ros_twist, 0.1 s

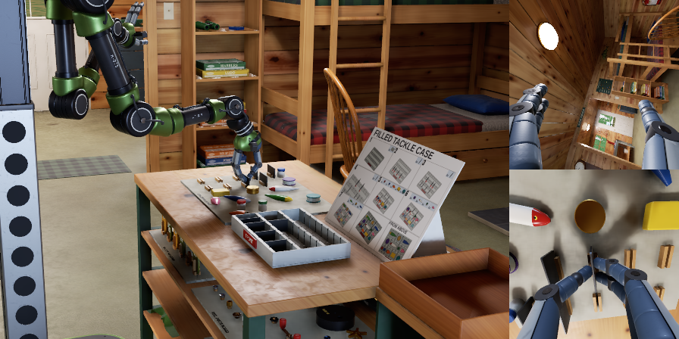R 589 -71 42, -5 0 -100, -100 0 5, 1, tips 0 -10 146, 12 7 148, -12 8 147. L 410 588 478, 64 71 29, 19 22 -96, 126, tips 0 75 145, 12 -74 147, -12 -74 147. Base. Camera -250 -2331 718, 35 90 -26, 93 -36 1

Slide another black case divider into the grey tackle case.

right_twist: {linear: {x: 0.008, y: 0.006, z: 0.024}, angular: {x: 0.00, y: 0.00, z: 0.00}}
right_gripper: {position: 0.000}
right_thumb: {thumb_x: 0.000, thumb_y: -0.002, thumb_z: -0.018}
right_index: {index_x: 0.000, index_y: -0.004, index_z: -0.025}
right_middle: {middle_x: 0.000, middle_y: 0.007, middle_z: -0.019}
left_twist: {linear: {x: 0.000, y: 0.000, z: 0.000}, angular: {x: 0.00, y: 0.00, z: 0.00}}
left_gripper: {position: 0.126}
left_thumb: {thumb_x: 0.000, thumb_y: 0.000, thumb_z: 0.000}
left_index: {index_x: 0.000, index_y: 0.000, index_z: 0.000}
left_middle: {middle_x: 0.000, middle_y: 0.000, middle_z: 0.000}
cmd_vel: {linear: {x: 0.000, y: 0.000}, angular: {z: 0.00}}
